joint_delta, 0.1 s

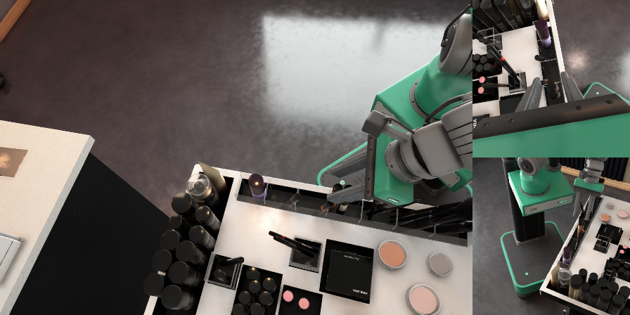R joints -40 -14 20 107 53 49 -144, 464 77 110, 39 -36 -85, -68 -73 0, 40. Torso joints 520. Camera 657 222 685, -10 -46 -88, -85 50 -16

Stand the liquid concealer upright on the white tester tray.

R504497508508484490514500
